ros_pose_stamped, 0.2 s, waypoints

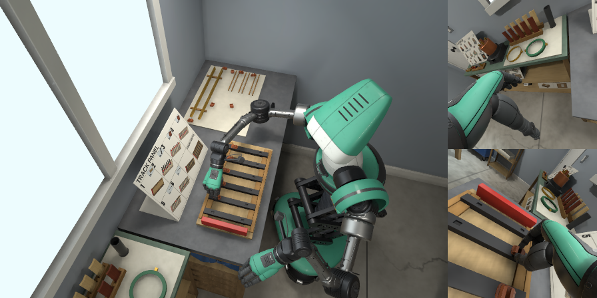R 605 7 855, -1 16 -99, 43 89 14, 2, tips 15 35 124, 16 60 125, 7 44 66, -10 42 59, -22 41 54. L 515 386 1027, 1 -1 -100, -99 -17 -1, 96, tips 15 12 123, 21 -106 124, 4 -106 125, -13 -107 122, -28 -104 102. Base. Camera 662 646 2046, -8 -60 -80, -99 14 0
right_pose: {position: {x: 0.6054, y: 0.0073, z: 0.8553}, orientation: {x: -0.222, y: -0.972, z: -0.079, w: 0.022}}
right_gripper: {position: 0.0021}
right_thumb: {thumb_x: 0.0152, thumb_y: 0.0351, thumb_z: 0.1244}
right_index: {index_x: 0.0156, index_y: 0.0602, index_z: 0.1252}
right_middle: {middle_x: 0.0068, middle_y: 0.0440, middle_z: 0.0662}
right_ring: {ring_x: -0.0100, ring_y: 0.0420, ring_z: 0.0591}
right_little: {little_x: -0.0219, little_y: 0.0406, little_z: 0.0535}
left_pose: {position: {x: 0.5147, y: 0.3861, z: 1.0266}, orientation: {x: -0.765, y: 0.644, z: -0.006, w: 0.001}}
left_gripper: {position: 0.0960}
left_thumb: {thumb_x: 0.0151, thumb_y: 0.0120, thumb_z: 0.1231}
left_index: {index_x: 0.0211, index_y: -0.1057, index_z: 0.1242}
left_middle: {middle_x: 0.0040, middle_y: -0.1062, middle_z: 0.1253}
left_ring: {ring_x: -0.0125, ring_y: -0.1069, ring_z: 0.1215}
left_little: {little_x: -0.0281, little_y: -0.1044, little_z: 0.1022}
base: {forward: 0.0000, left: 0.0000, turn_left: 0.000}

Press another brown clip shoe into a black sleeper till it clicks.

right_pose: {position: {x: 0.6031, y: 0.0062, z: 0.8513}, orientation: {x: -0.224, y: -0.972, z: -0.059, w: 0.046}}
right_gripper: {position: 0.0000}
right_thumb: {thumb_x: 0.0155, thumb_y: 0.0391, thumb_z: 0.1234}
right_index: {index_x: 0.0161, index_y: 0.0557, index_z: 0.1240}
right_middle: {middle_x: 0.0068, middle_y: 0.0441, middle_z: 0.0665}
right_ring: {ring_x: -0.0102, ring_y: 0.0419, ring_z: 0.0583}
right_little: {little_x: -0.0213, little_y: 0.0405, little_z: 0.0530}
left_pose: {position: {x: 0.5149, y: 0.3860, z: 1.0262}, orientation: {x: -0.765, y: 0.644, z: -0.006, w: 0.001}}
base: {forward: 0.0000, left: 0.0001, turn_left: 0.000}
